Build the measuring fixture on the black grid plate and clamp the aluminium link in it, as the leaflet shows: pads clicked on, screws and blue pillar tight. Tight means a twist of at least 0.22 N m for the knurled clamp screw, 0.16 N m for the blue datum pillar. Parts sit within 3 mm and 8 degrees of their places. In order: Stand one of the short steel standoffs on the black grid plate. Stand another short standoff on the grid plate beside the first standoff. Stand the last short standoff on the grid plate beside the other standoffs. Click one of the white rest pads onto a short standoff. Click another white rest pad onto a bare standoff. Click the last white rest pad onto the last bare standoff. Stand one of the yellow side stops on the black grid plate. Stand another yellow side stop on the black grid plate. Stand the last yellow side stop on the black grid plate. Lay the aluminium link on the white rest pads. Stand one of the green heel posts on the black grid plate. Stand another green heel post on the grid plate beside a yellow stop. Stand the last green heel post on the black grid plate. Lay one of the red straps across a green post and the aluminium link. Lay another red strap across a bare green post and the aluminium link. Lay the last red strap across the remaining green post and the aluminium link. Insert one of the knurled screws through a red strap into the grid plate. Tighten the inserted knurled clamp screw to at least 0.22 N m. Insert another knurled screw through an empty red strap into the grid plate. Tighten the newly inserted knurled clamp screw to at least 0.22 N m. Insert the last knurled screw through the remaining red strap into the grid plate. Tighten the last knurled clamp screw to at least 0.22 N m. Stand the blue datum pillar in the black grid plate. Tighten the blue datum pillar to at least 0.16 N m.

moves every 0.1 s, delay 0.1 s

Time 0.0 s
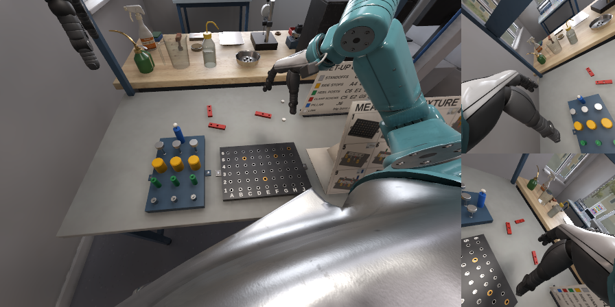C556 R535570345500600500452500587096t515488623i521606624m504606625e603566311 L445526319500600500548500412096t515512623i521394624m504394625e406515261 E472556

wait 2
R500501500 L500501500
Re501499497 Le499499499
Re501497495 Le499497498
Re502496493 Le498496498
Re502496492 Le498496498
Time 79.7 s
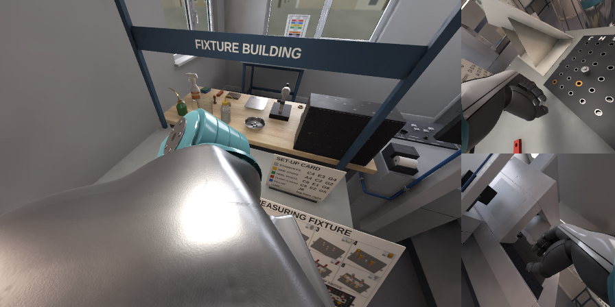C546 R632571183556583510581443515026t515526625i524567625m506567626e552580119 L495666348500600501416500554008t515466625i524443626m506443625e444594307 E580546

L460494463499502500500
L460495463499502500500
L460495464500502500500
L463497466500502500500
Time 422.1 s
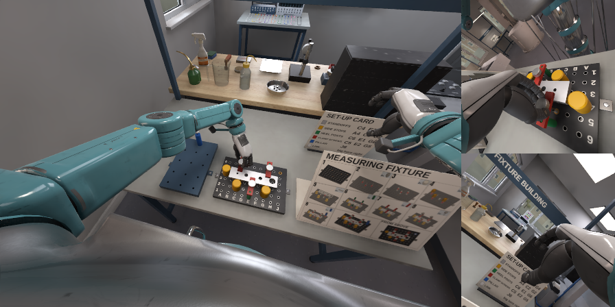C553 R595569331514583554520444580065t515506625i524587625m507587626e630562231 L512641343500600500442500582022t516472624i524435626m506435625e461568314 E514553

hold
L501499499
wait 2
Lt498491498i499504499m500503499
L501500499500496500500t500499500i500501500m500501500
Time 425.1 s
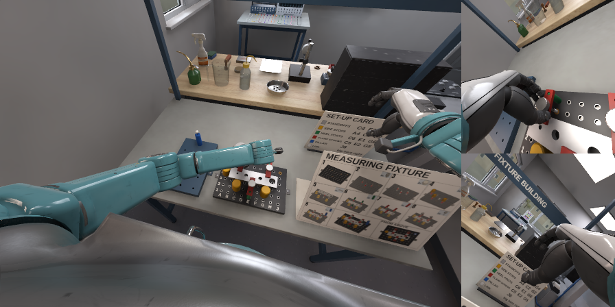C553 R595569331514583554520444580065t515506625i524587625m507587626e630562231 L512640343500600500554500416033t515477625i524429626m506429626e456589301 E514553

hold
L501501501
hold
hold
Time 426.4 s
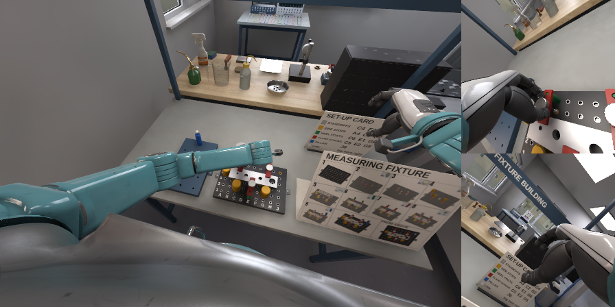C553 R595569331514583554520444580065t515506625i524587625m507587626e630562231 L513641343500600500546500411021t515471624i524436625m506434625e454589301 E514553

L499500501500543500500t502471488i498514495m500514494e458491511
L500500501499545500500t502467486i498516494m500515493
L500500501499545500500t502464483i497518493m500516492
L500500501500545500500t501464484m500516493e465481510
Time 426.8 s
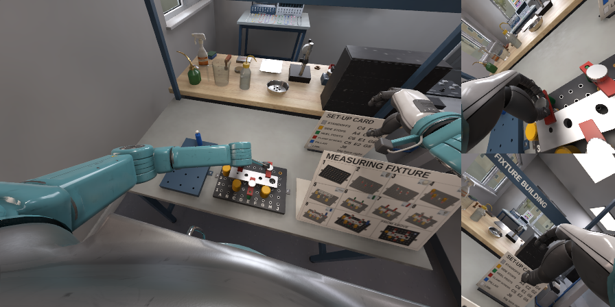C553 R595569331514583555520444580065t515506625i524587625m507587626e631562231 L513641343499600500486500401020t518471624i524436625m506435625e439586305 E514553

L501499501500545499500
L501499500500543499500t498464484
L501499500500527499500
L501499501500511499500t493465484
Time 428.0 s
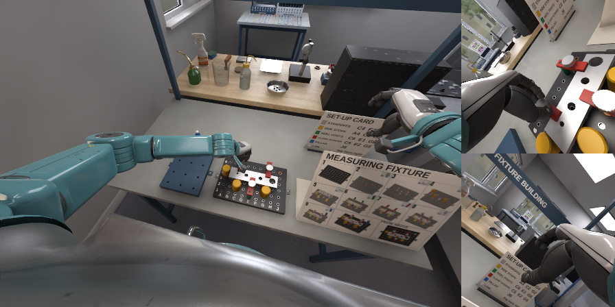C553 R595569331514583554520444580065t515506625i524587625m507587626e630562231 L513641343500600499455500411024t524473625i524434625m506434625e430581307 E514553

L500500500501445501500t499505500i500494500m500495500e542522488
L499501500501445501500t495505500i500496500m500494500
L499501499500449501500t493503500m500496500
L499500499500467501500t494501500m500499500
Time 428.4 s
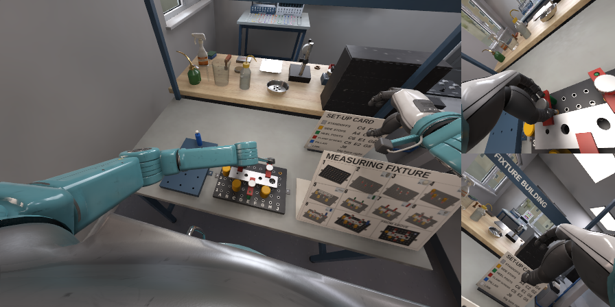C553 R595569331514583554520444580065t515506625i524587625m507587626e630562231 L513641344501600499530499405034t520477625i524429625m506429625e448589302 E514553

L499500499501487501500t496500500
hold
hold
hold
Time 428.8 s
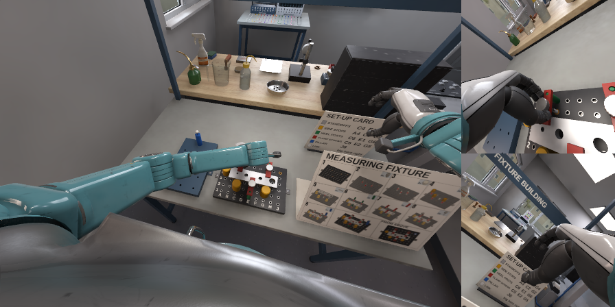C553 R595569331514583554520444580065t515506625i524587625m507587626e631562231 L512641343500600500540500409034t516478625i524429625m506429625e452589301 E514553

hold
Lt499494500i500505500m500505500
L500500500500501500500
Lt500494500i500505500m500505500
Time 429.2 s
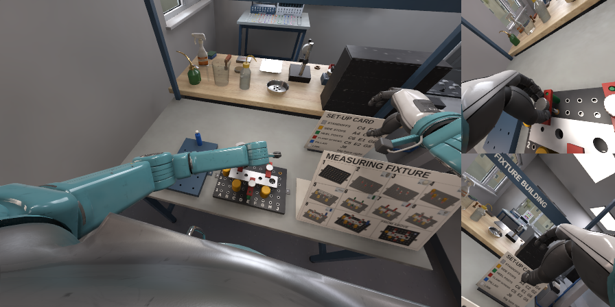C553 R595569331514583554520444580065t515506625i524587625m507587626e630562231 L512641343500600500540500408026t515474625i524433626m506433625e452589301 E514553

L500500500500501500500t500500499i500506500m500505500
L500500500500502500500t500498499i500501500m500501500
L500500500500506500500t501484496i499506498m500506498e494496504
L500500500500518500500t503470490i498512496m500511495
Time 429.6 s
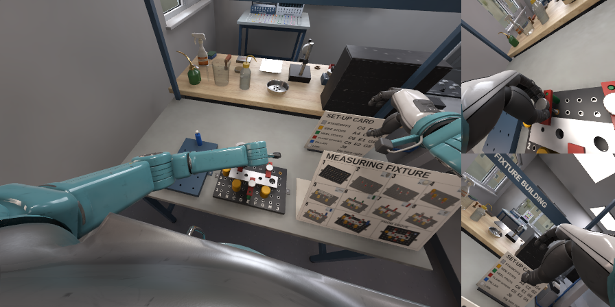C553 R595569331514583554520444580065t515506625i524587625m507587626e630562231 L512641343500600500537500407024t515474624i524435626m506434626e451589301 E514553

L500500500500530500500t504462484i497518493m499516492
L500500501499536500500t503464484
L501500501499535500500t500464484i497519493m500516493
L502500501500523499500i498520493
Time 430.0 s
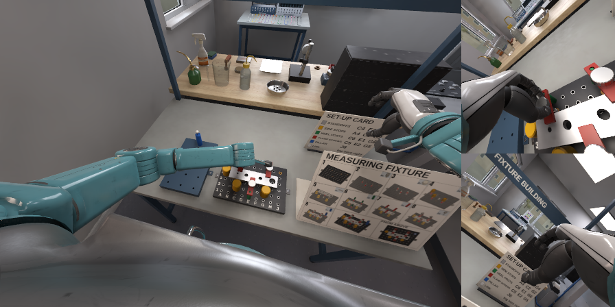C553 R595569331514583555520444580065t515506625i524587625m507587626e631562231 L512641343499600500491500400019t522470624i523435625m505438624e438586305 E514553

L502500500t495465484m500513494
hold
Lt492464484
L503500500500505500500e498496504
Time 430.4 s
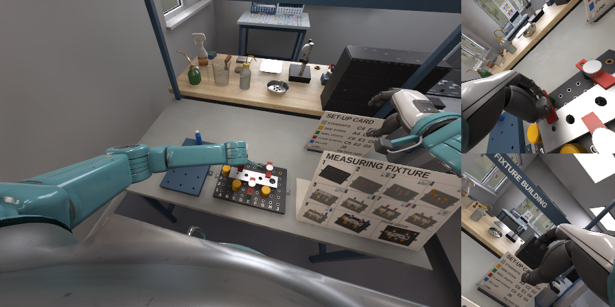C553 R595569331514583554520444580065t515506625i524587625m507587626e630562231 L512641343500600500484500401019t523470624i524435625m505438624e436585305 E514553

L503500500500521500500e486489507
L502500500500535500500t492465484
L500500501500527500500t491466484i497517493m502515493
L499500501500512499500
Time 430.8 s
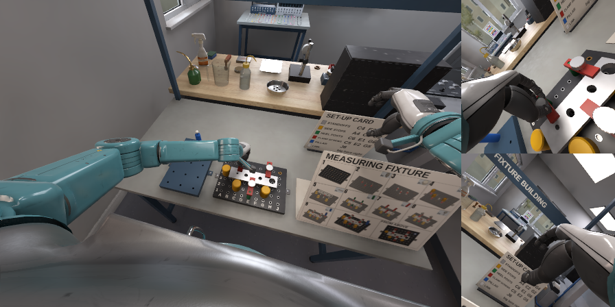C553 R595569331514583555520444580065t515506625i524587625m507587626e630562231 L513641343500600500453500412017t523469624i525437625m505437624e430581307 E514553

L500500501
Lt488466484i496516494
L500500501500503500500
L500500501500513500500
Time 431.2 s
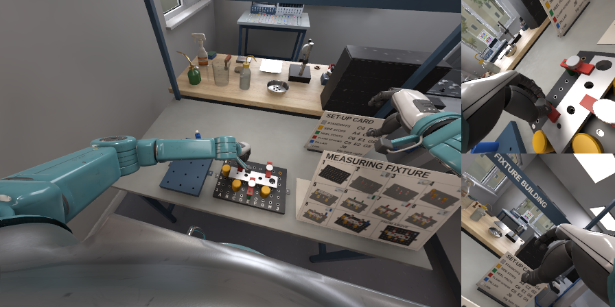C553 R595569331514583554520444580065t515506625i524587625m507587626e630562231 L513641343500600500451500413018t523469624i524437625m506436624e429581307 E514553

L500500501500521500500t487466484
L499500501500517500500
Lt486466483i498516494
Lt488467484i499512496
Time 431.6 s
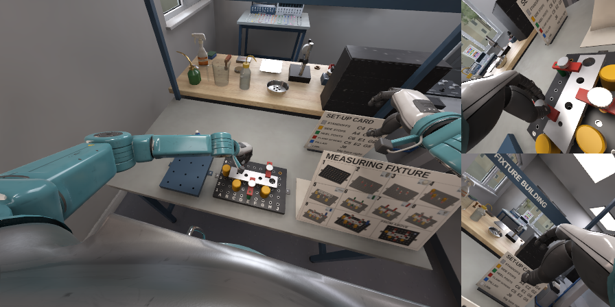C553 R595569331514583555520444580065t515506625i524587625m507587626e630562231 L513641343500600500433500425016t519469624i523441624m507435625e426578309 E514553

hold
Lt495475490i499507498m499514495
Lt496491497i499502499m500505498
L496500505500499501500t500501500i499499500m500500499
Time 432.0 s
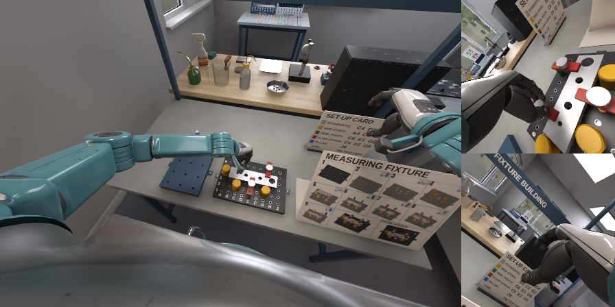C553 R595569331514583555520444580065t515506625i524587625m507587626e630562231 L513641342500600500433500425016t519469624i524442624m507434625e427578309 E514553

L496500504500498500500t499501500i499499500m500499500
L496500504500494500500t498501500i499498500m500499500
L497501503500476501500t498501499i500498499m500498500e510510496
L497501502500456501500t497506500i500495500m500494500
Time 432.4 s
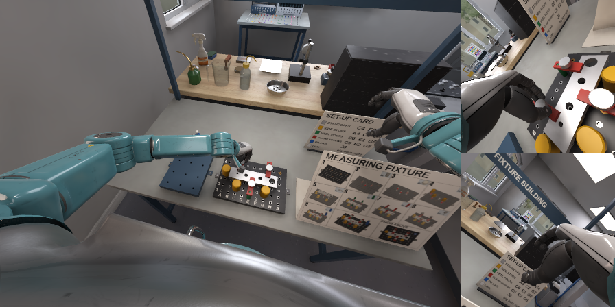C553 R595569331514583554520444580065t515506625i524587625m507587626e630562231 L513641343500600499445499416023t521472624i524436624m507432625e428580308 E514553

L499500501501446501500t495506500i500493500
L499500500501448501500t494505500i500493501m500498500e542518489
L500499499501467500500t497502500m500501500
Lt499500500i500499501
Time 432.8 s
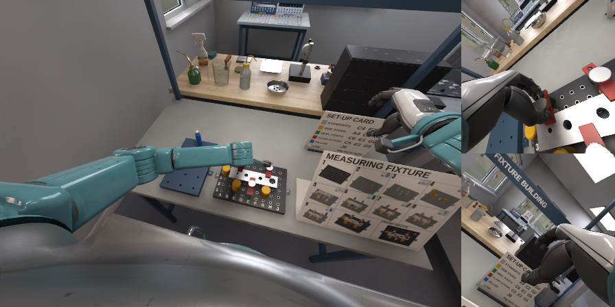C553 R595569331514583555520444580065t515506625i524587625m507587626e630562231 L512641343500600500509500400035t515478624i524429625m507428625e442587304 E514553

hold
L500501500500500501500
hold
L501500500500500500500
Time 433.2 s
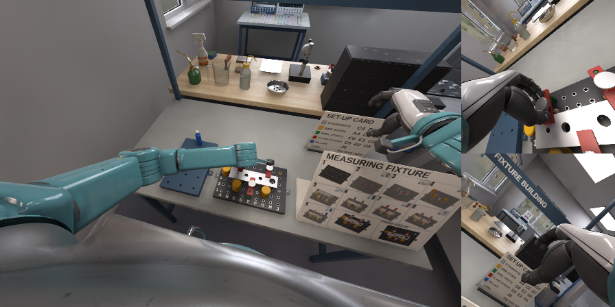C553 R595569331514583554520444580065t515506625i524587625m507587626e630562231 L512641343500600500510500401034t515478624i524429626m507429625e443587304 E514553

Lt500498500i500504500m499502500
Lt500496500i500506500m499504500
L500500500500501500500t500496500i500506500m500504500
L500500500500502500500t500496500i500506499m500504500
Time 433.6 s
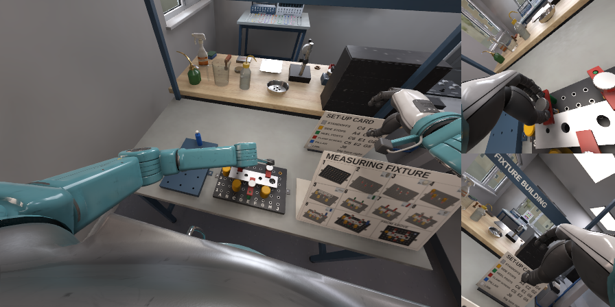C553 R595569331514583554520444580065t515506625i524587625m507587626e630562231 L513641343500600500510500400027t515475624i524434626m506432625e443587304 E514553

Lt500501500i500501499m500504500
L500500500500502500500m500504500
L500500500500506500500t500494499i499504499m500502499
L500500499500516500500t501480495i498510498m500508497
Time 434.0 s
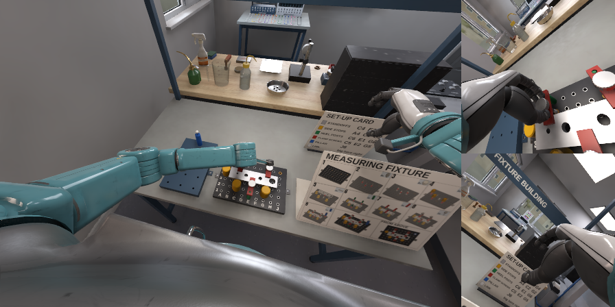C553 R595569331514583554520444580065t515506625i524587625m507587626e630562231 L512641343500600500507500400026t515475624i524435625m506435625e442587304 E514553

L500499499500526500500t502473491i498514496m499511495
L500499500500531500500
L501499500500530500500t500473490i498516495m500512495e477486508
L501499500500519499500t498470488i497518493m500513494
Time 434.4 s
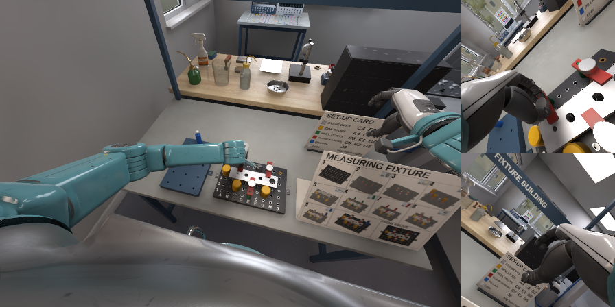C553 R595569331514583554520444580065t515506625i524587625m507587626e631562231 L512641343499600501466500406020t522471624i524435625m505438624e432583306 E514553

L502499500499508499500t496467486i497520492m500513494
Lt494467486
Lt493467486
L502499499500503500500t492467486
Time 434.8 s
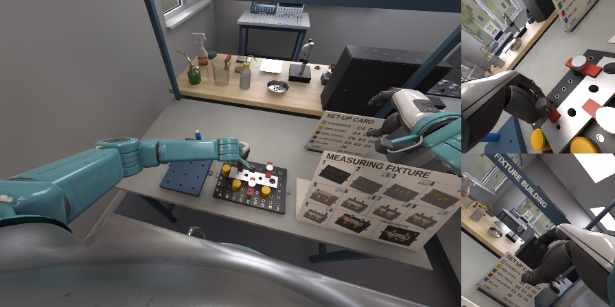C553 R595569331514583554520444580065t515506625i524587625m507587626e631562231 L512641343500600500460500408019t522471624i524436625m504439624e431582307 E514553

L502499499500514500500
L501499500500524500500
L499499501500519500500t493468486i497516494
hold
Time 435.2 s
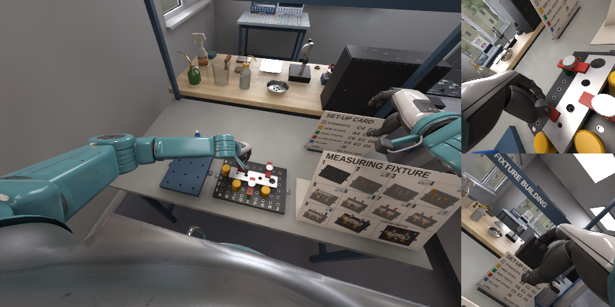C553 R595569331514583555520444580065t515506625i524587625m507587626e630562231 L513641343500600500441500419018t522470624i524438625m504437624e428580308 E514553

Lt490469486m502514493
hold
L499499501500503500500t488469486
L500499500500513500500
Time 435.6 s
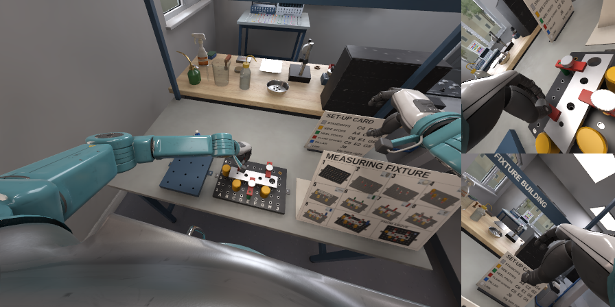C553 R595569331514583554520444580065t515506625i524587625m507587626e630562231 L513641343500600500438500421018t523470624i524438625m506437624e427578308 E514553

L499499500500521500500
L499499500500517500500t487468485m500514494
L497499503t488469485i498513495m499516493
Li498510496
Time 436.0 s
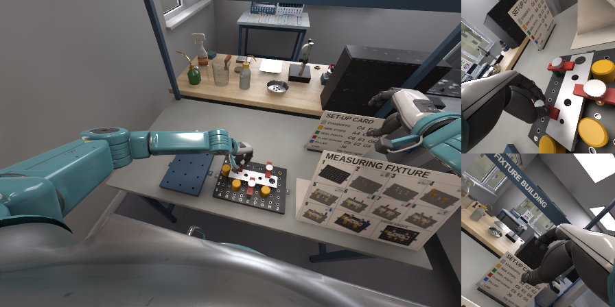C553 R595569331514583555520444580065t515506625i524587625m507587626e630562231 L513641342500600500424500435015t520469623i523442624m506435625e425576310 E514553

hold
Lt495477491i499507497m500513495
Lt496492498i500503499m500505499
Lt500501500i500499500m500499500
Lt499501500
Lt498501500i500499500m500498500
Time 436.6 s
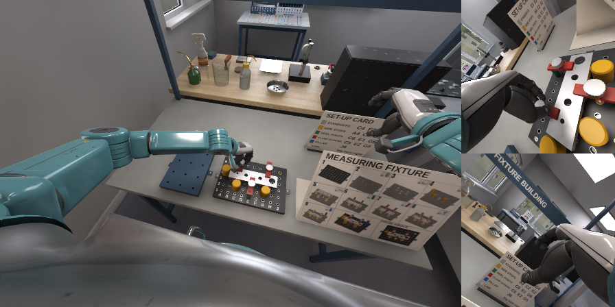C553 R595569331514583555520444580065t515506625i524587625m507587626e630562231 L513641343500600500423500436019t522471624i524440624m506434625e425575310 E514553

Lt498501500i500499500m500498500
Lt497505500i500494500m500495500
Lt494509500i500488501m500493500
Lt493509500i500487501m501495500
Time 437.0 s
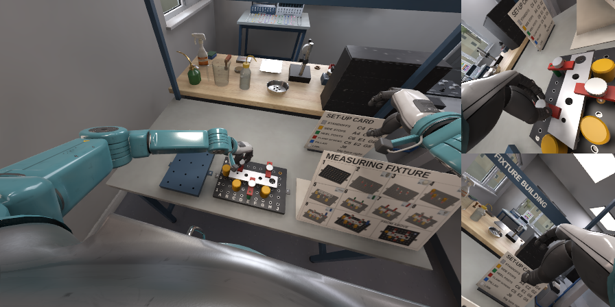C553 R595569331514583555520444580065t515506625i524587625m507587626e630562231 L513640343500600500423500436028t520475624i524435624m506430625e425575310 E514553

Lt496505500i499492500
Lt499500500i499498500
Li500501500
L500498500
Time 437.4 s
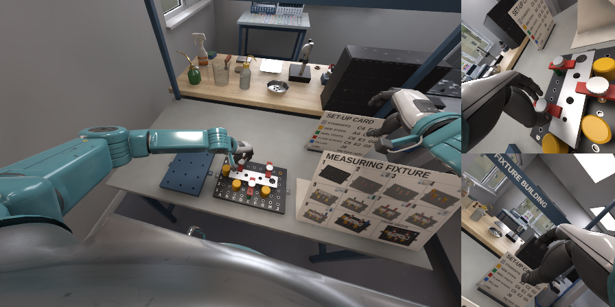C553 R595569331514583554520444580065t515506625i524587625m507587626e630562231 L513640343500600500423500436040t515481624i524426625m507426625e425575310 E514553

L499490500
L496482503e494488505
L485481512500499500500
L473484521500498500500
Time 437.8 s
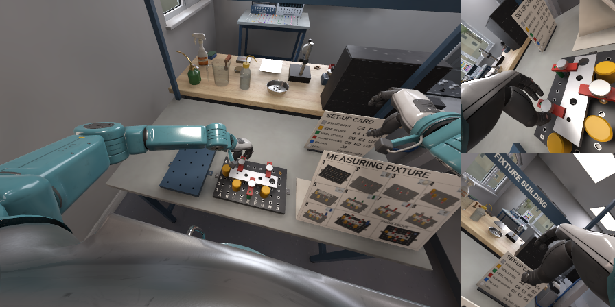C553 R595569331514583555520444580065t515506625i524587625m507587626e630562231 L511635344500600500423500436039t515480624i524426625m507426625e424573311 E514553

L464489527500498500500
L460493529500498500500
L459496530500498500500
L460495530500497500500
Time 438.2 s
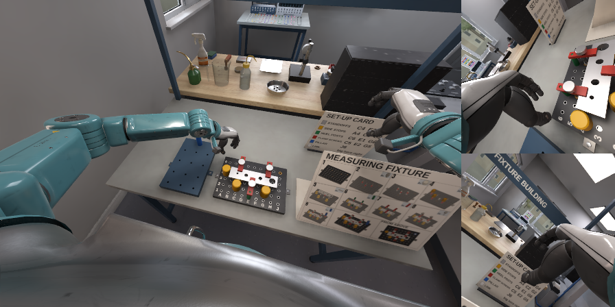C553 R595569331514583555520444580065t515506625i524587625m507587626e630562231 L496631355500600500426500433039t515480624i524426625m507426625e415567310 E514553

L460495530500497500500e484485498
L460496530500498500500
L459496531500498500500
L459496530500497500500
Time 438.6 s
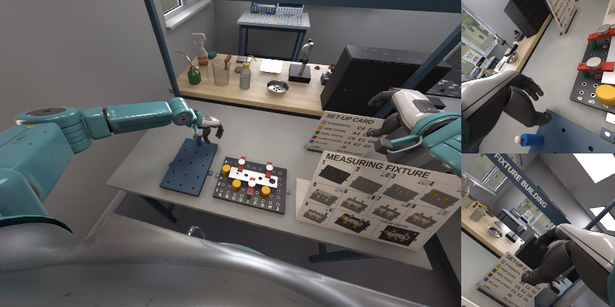C553 R595569331514583555520444580065t515506625i524587625m507587626e630562231 L477629370500600500428500430039t515480624i524426625m507426625e406560309 E514553

L460496530500497500500
L462501528500498500500
L473516520
L486531511500499501500
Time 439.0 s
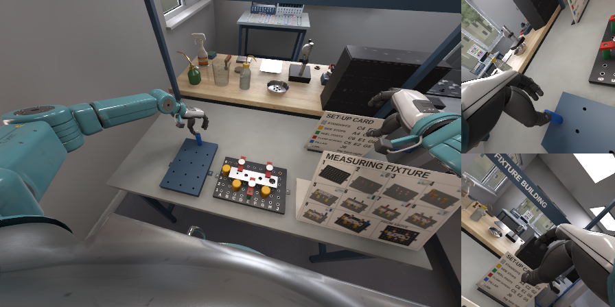C553 R595569331514583554520444580065t515506625i524587625m507587626e630562231 L461631381501600500430500428039t515480624i524426625m507426625e405561308 E514553

L496532504
L499523501
L499513500
L500505500
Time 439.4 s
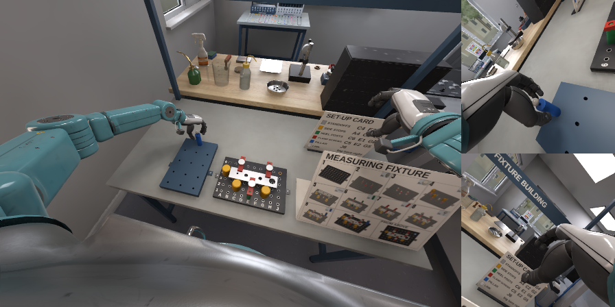C553 R595569331514583554520444580065t515506625i524587625m507587626e630562231 L460641382500600500431500428039t515480624i524426625m507426625e409566308 E514553

hold
hold
L500500500t500496500i500504500m500505500
hold
Lt500496500i500504500m500505500
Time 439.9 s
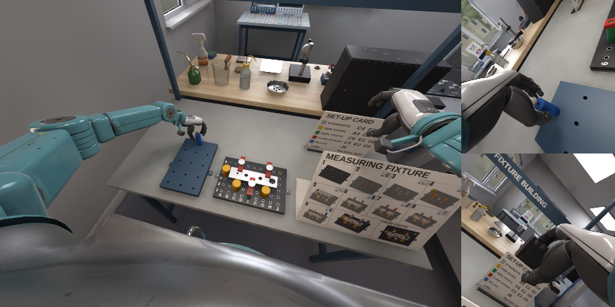C553 R595569331514583554520444580065t515506625i524587625m507587626e630562231 L460641382500600500431500428033t515477624i524429625m507430625e410566308 E514553

Lt500496500i500504500m500505500
Li500504500m500505500
Lt500496500i500504500m500505500
Lt500496500i500504500m500505500
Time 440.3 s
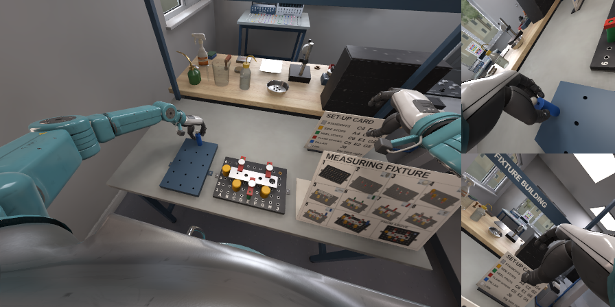C553 R595569331514583554520444580065t515506625i524587625m507587626e630562231 L460641382500600500431500428024t515474624i524434625m507436625e410566308 E514553

Lt500496500i500504500m500505500
Lt500501500i500504500m500499500
Li500504500m500499499
Lt500497499i499500500m500502499
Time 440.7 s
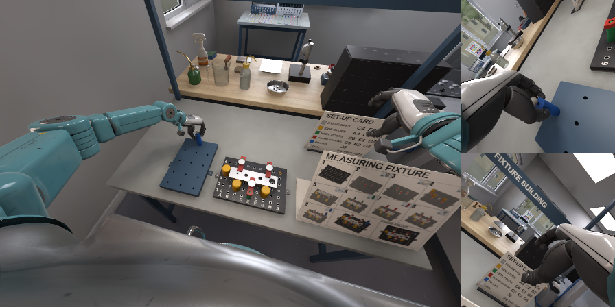C553 R595569331514583554520444580065t515506625i524587625m507587626e630562231 L460641382500600500431500428022t515474625i524438625m507436625e409566308 E514553

Lt500492499i499501500m500505499
Li499501499
Lt500493499i500502499
L500494500
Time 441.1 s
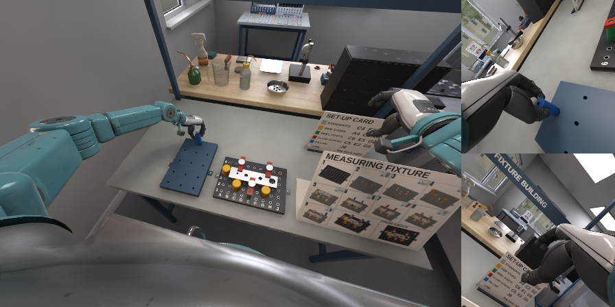C553 R595569331514583554520444580065t515506625i524587625m507587626e630562231 L460641382500600500431500428020t515472625i524437625m507437626e410566308 E514553

L500484500
L505475494500497499500
L515471483500493500500
L524475472500490500500m499505498
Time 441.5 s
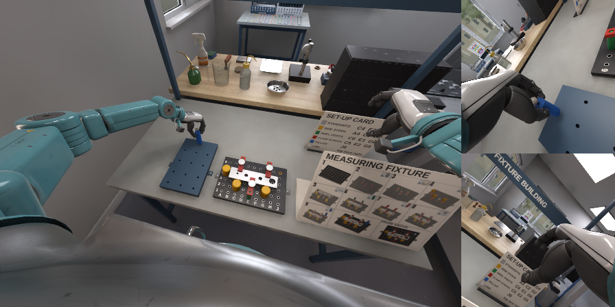C553 R595569331514583554520444580065t515506625i524587625m507587626e630562231 L462634380500600500433500426020t515472625i524437625m507437626e407563308 E514553

L532482464500489500500t500492498i499503499e490492497
L535488459499488500500m499506498
L536489458499487500500
L536488459500487499500
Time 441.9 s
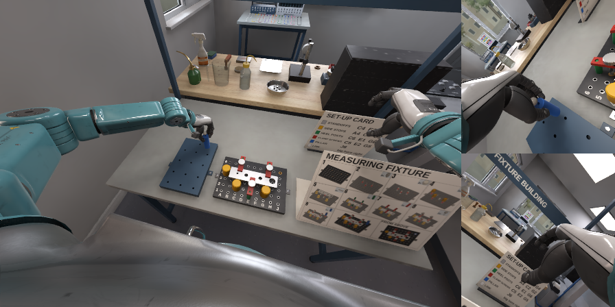C553 R595569331514583554520444580065t515506625i524587625m507587626e630562231 L477626362499600500448499415019t515472625i523438625m506438626e403561306 E514553

L536488459500487499500t500492498
L536488459500487500500
L537489458500487500500
L535490461500488500500e533512510
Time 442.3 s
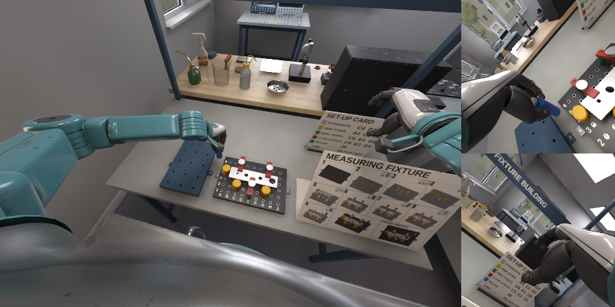C553 R595569331514583554520444580065t515506625i524587625m507587626e630562231 L492621345500600501465501406019t515472624i523438625m506438626e411567309 E514553

L531491464499489500500e535510510
L522492475499492500500
L510497487
hold
